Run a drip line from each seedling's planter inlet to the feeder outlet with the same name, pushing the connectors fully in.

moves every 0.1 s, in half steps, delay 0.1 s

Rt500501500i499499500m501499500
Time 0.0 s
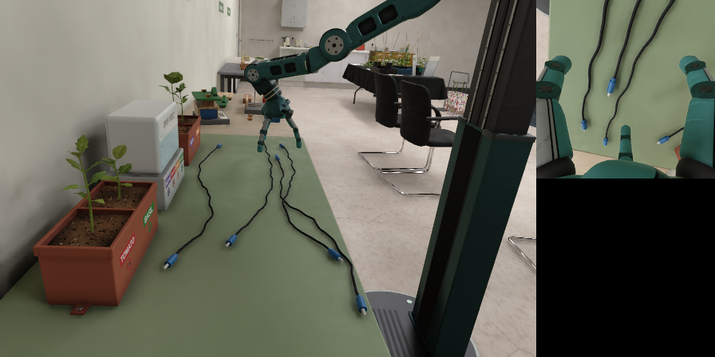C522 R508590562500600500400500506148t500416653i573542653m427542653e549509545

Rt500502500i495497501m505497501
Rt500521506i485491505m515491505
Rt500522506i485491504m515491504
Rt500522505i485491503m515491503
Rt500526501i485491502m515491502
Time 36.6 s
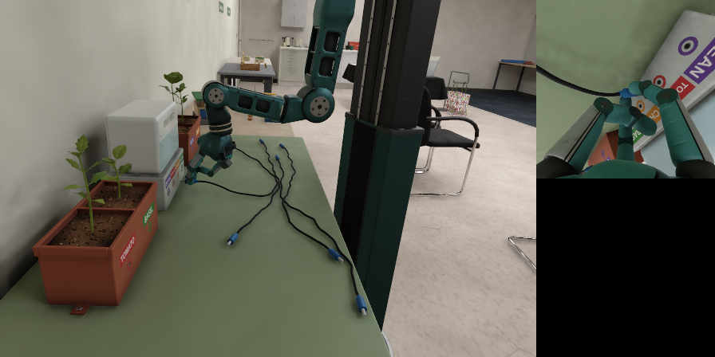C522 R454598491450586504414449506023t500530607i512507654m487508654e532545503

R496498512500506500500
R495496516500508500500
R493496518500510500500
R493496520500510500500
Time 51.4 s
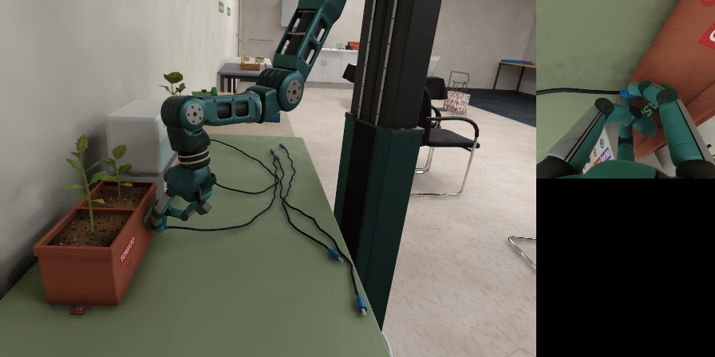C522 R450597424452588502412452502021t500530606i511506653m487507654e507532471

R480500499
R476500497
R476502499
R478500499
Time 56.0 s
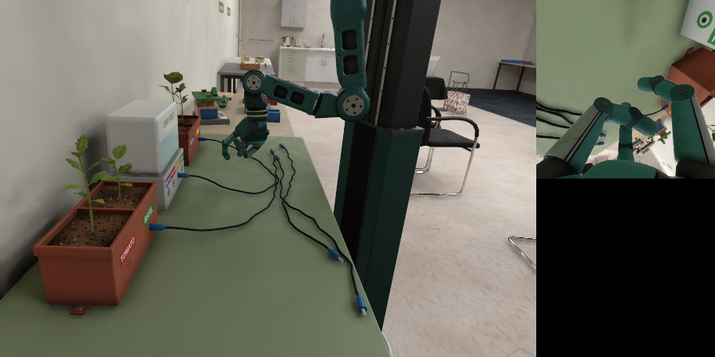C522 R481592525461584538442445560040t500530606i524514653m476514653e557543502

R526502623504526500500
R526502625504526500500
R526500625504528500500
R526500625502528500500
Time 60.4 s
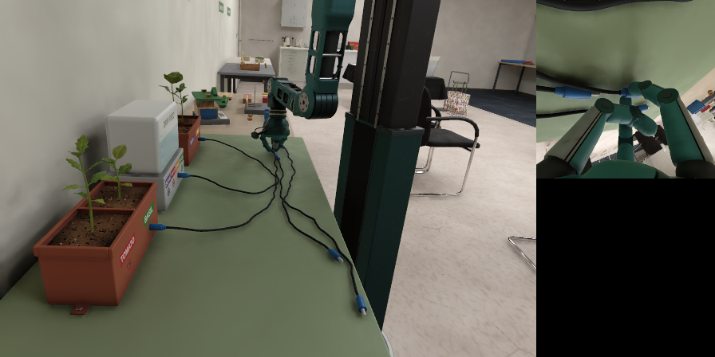C522 R508603584494586550489449586022t500530606i511506653m487507654e535545510

R500466500502500500500
R500476502
R500488500502500500500
hold
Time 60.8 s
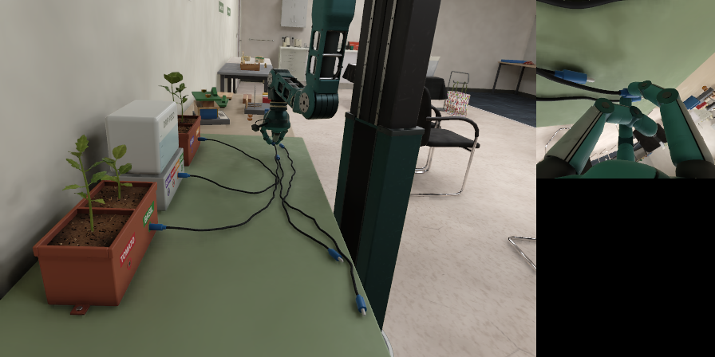C522 R508596584494586551489448585022t500530606i511506653m487507654e536545509

hold
hold
R494496490502494500500
R487492478502488500500
R477484461504478502500
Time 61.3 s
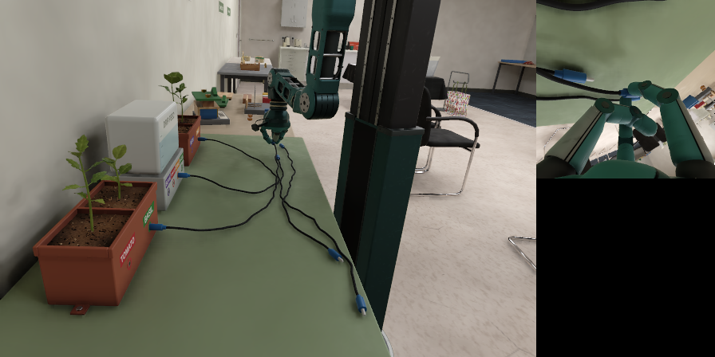C522 R507596584493585552488447584022t500530606i511506652m487507654e536545508

R468478445508470502500
R456476426508460502500
R449476412508452504500
R445484406506448504500
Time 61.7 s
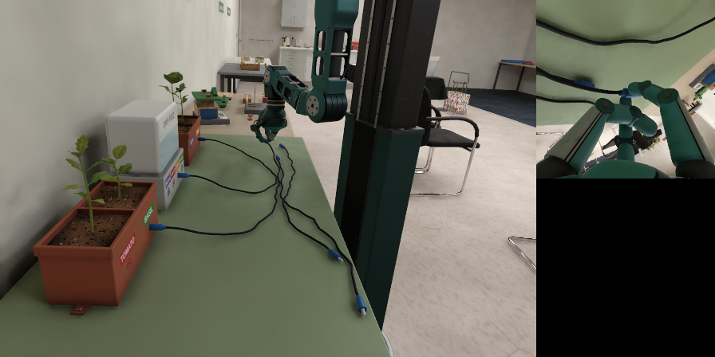C522 R500591572480582553470443577022t500530606i511506652m487507654e541545500

R443492404502446502500
R439500406498446500500
R437504406498446500500
R437504406498446500500
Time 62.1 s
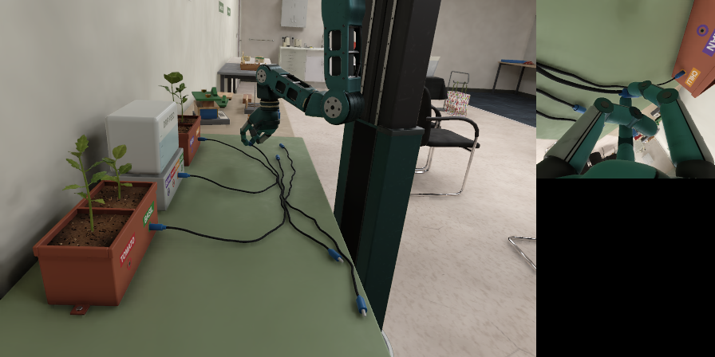C522 R487589551460581543444441558022t500530606i511506652m487507654e550544494

R437504404498446498500
R435508406496446498500
R435514408496444498500
R435518410498446496500
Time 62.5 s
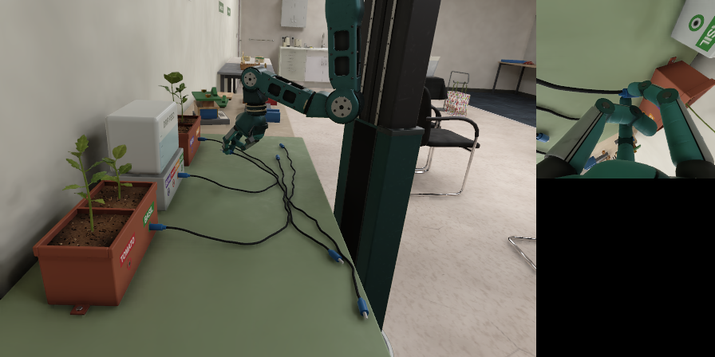C522 R473590529447582523424443532022t500530606i511506652m487508654e551544500

R437522414498452496500
R440524432498466494500
R450526452498480492500
R463522471498492492500
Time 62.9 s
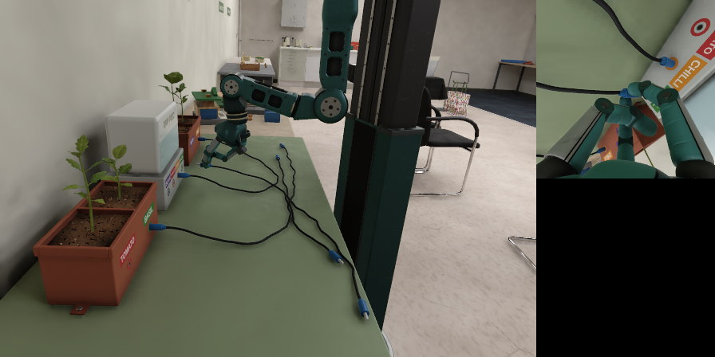C522 R459595511446584504416446504022t500530606i511506652m487508654e541545504

R477514483498498496500
R490506494498500498500
hold
hold
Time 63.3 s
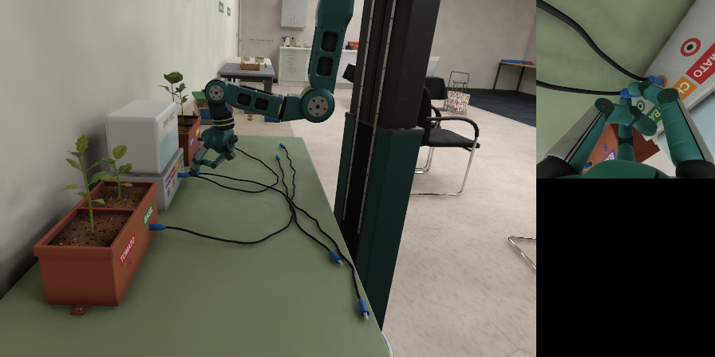C522 R453599506449586501414449501022t500530606i511506652m487508654e533545505

hold
R496498506
R494498514500502500500
R491496522500506500500
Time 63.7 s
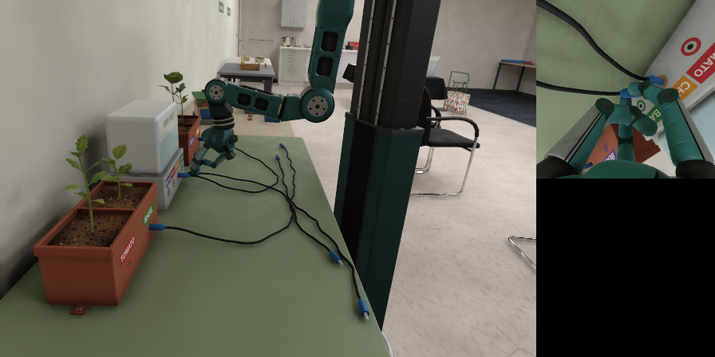C522 R453598507449586501414449502022t500530606i511506652m487508654e533545505

R489494526500506500500
R491494524500504500500
R493496518500504500500
R490498510
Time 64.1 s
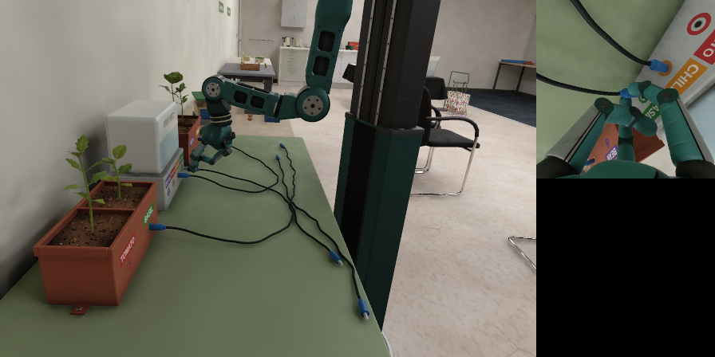C522 R451597512449586502414449505022t500530606i511506652m487508654e531545505

R488500502
R486500500
R486500500
R486500500
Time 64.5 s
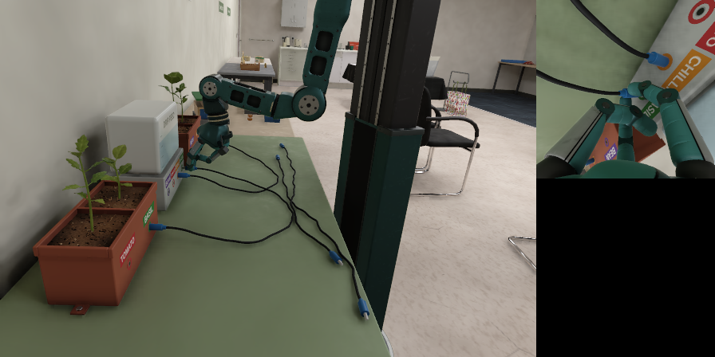C522 R449597513450586503414449506022t500530606i511506652m487508654e528544505

R484500499
R482500499
R478500499
R474500499
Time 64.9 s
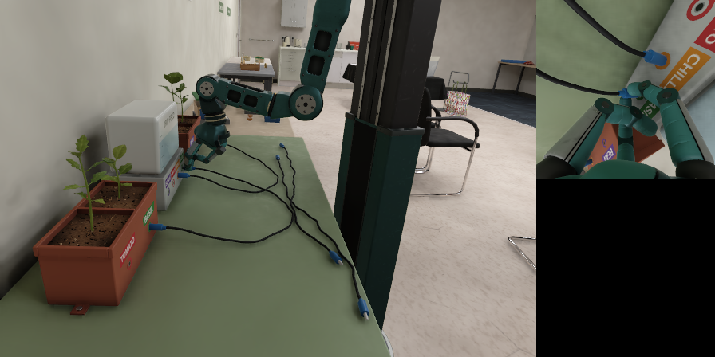C522 R447598513450587503414450506021t500530606i510506652m487508654e526544506

R472498499i500500501m503498498
Rm506497496
R480500499i501500502m508495495
Rt500499497m510494494
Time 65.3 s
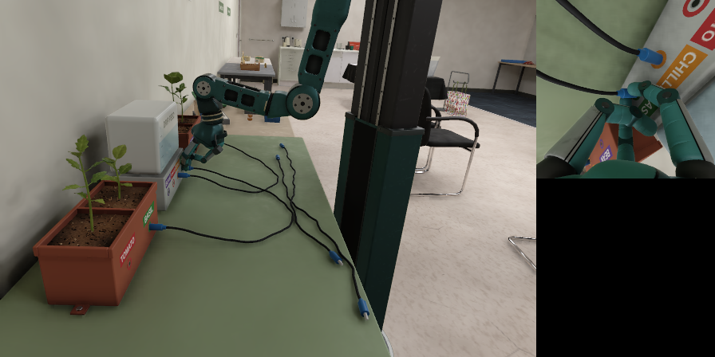C522 R445597513450586503414450506022t500530606i511506653m487508653e524544506

Ri499500501m511494494
Rm511494495
R496502498
R500502500
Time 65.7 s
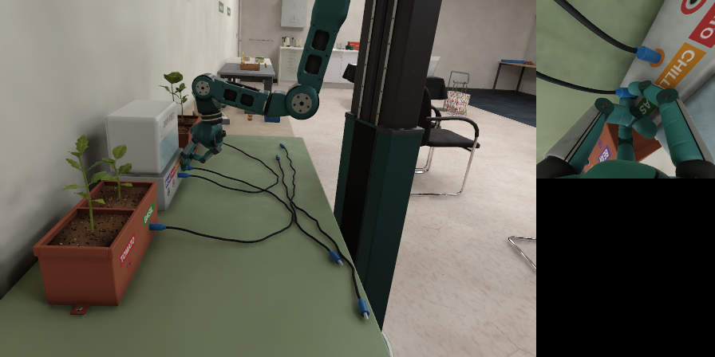C522 R445597513450586503414450506021t500529603i511507653m488507652e523544506

R504502500
R506502498
hold
R504502500t500501503i497499498m502499500
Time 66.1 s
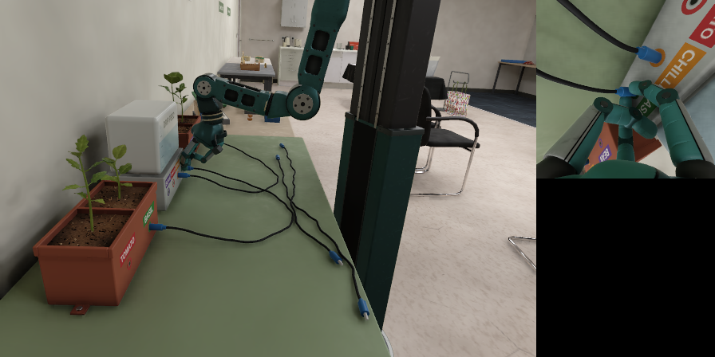C522 R445597513449586503414449506021t500529603i512507654m488507653e525544506

Rt500501502i496498497m502499499
Rt500500499m504498498
Ri506504499m494504499
hold
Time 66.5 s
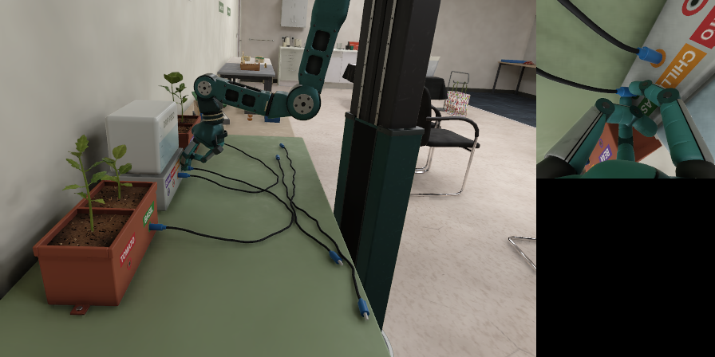C522 R445597513449586503414449506022t500529605i512507653m487507653e525544506

Ri506504499m494504499
Ri508505500m492505500
Rt500500501
Rt500500502
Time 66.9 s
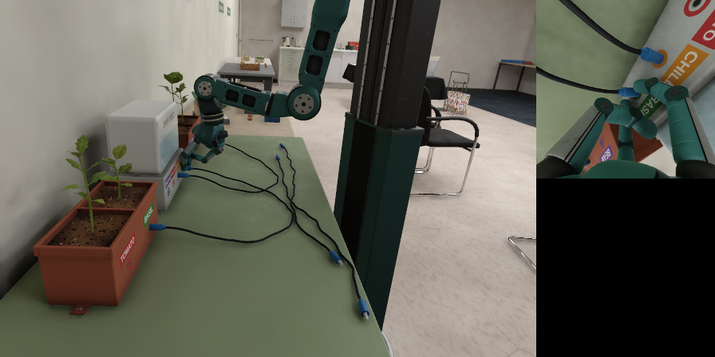C522 R446597513449586503414449506033t500529603i520511652m481511652e525544506

hold
Rt500500502i503502501
hold
Ri504502501
Ri505503502
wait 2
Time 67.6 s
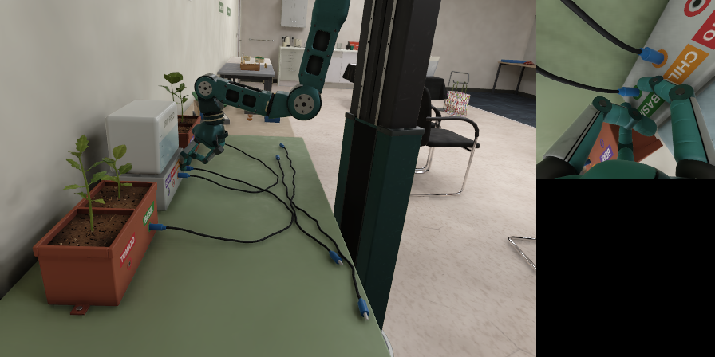C522 R446597513449586503414449506040t500529606i524514653m476514653e525544506

R508492500500500504500i504502501
R520484503500500506500i503502500
R539480517502506508500i500500499
R555478536502512510500i497498499
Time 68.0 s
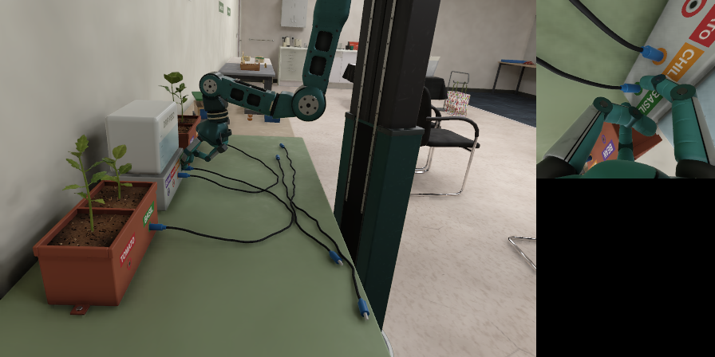C522 R449595514447584503416446506042t500529606i527516654m476514653e529544506

R568482562502522508500
R571492584502530504500
R573496595502534500500
R573498596500536500500
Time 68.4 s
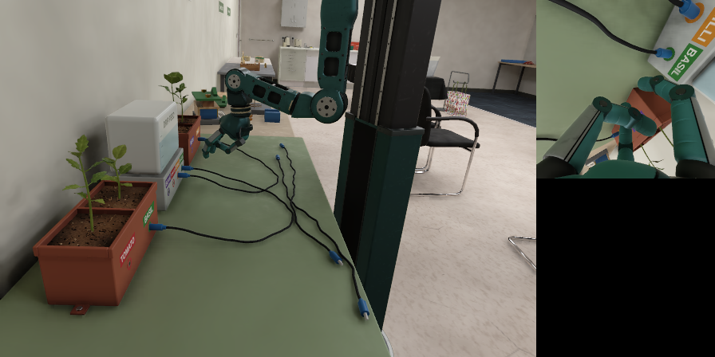C522 R464592529444582514421442520040t500529606i524514653m476514653e542545503

R573498598502536500500
R573498598502536500500
R573496598502536500500
R575496599502536500500
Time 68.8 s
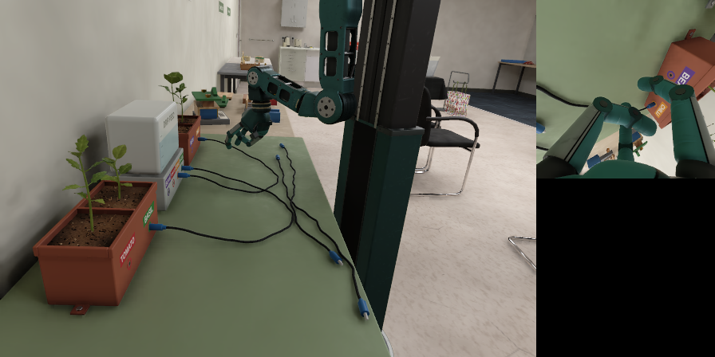C522 R480591551449581528429442540040t500529606i524514653m476514653e545544498

R573498600502536500500
R573498600502536498500
R573498600502536498500
R571500602502536498500
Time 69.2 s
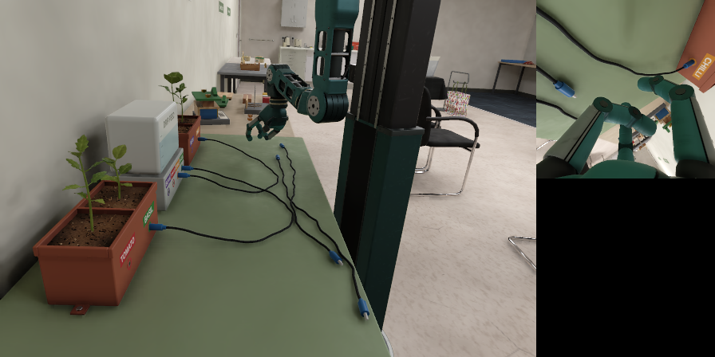C522 R496590573458581541442441557040t500529606i524514653m476514653e540545500

R571506602498536496500
R569512598492536494500
R559518584490532494500
R548518570490526494500
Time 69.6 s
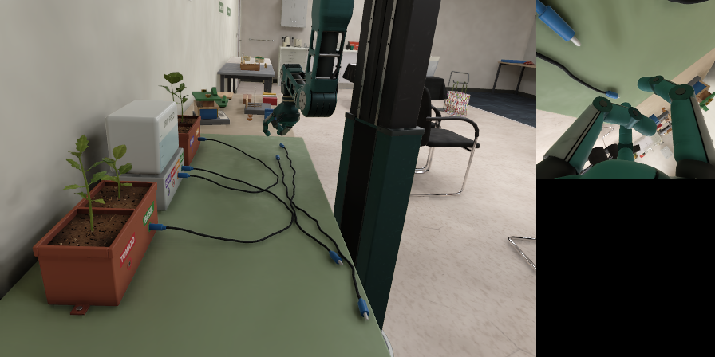C522 R512592594472583547458445572040t500529606i524514653m476514653e535544514

R532514549492518494500
R521508529496512496500
R512504512498506498500
hold
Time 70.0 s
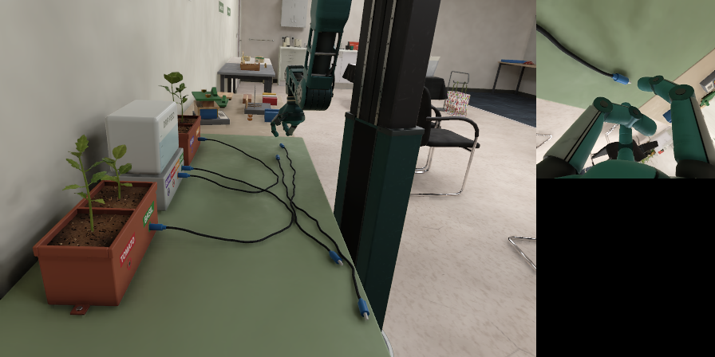C522 R518595604480586546466450579040t500529606i524514653m476514653e534542526

hold
hold
R498504500500502500500
R498510500500506500500
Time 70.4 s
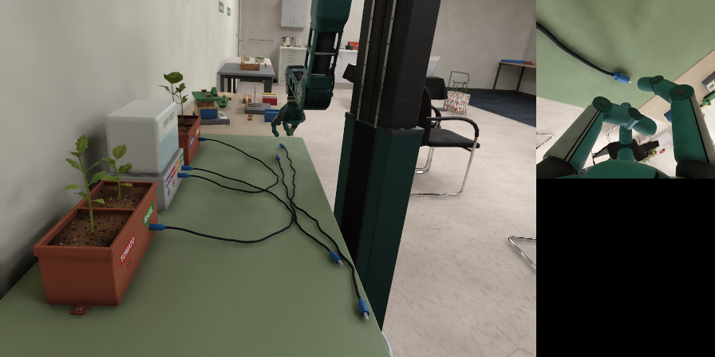C522 R519595604481587546466450580040t500529606i524514653m476514653e534542526

R498518500500512500500
R498528500500516500500
R498536500500514500500
R498536500500510500500
